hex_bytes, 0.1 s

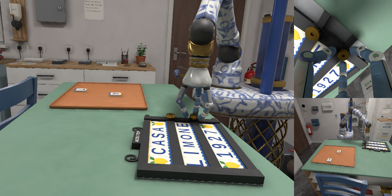R 160 217 695, 0 100 1, 99 0 13, 35, tips 0 -25 147, 22 12 146, -22 13 146. Base. Camera 259, 1 24 97, 100 -4 0

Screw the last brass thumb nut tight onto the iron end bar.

8058027FD7FD8085E3C8B8008197F87E27EA7F581D7F67F9800800800
